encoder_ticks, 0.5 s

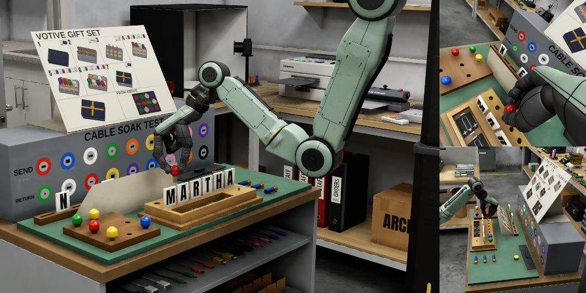R joints -5 12 116 12 -99 -4, 566 108 141, -16 9 -98, 95 28 -13, 15, tips 20 38 148, 31 71 150, 8 73 150, -13 51 68. Torso joints 727. Base. Camera -462 1568 627, 51 -83 -24, -85 -52 1
1993,2181,3370,2182,917,2001,15,20,38,148,31,71,150,8,73,150,-13,51,68,727,0,0,2048

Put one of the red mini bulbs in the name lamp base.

2178,2206,3303,2350,841,1694,1,20,50,145,30,66,148,8,67,148,-13,51,68,727,0,0,2048
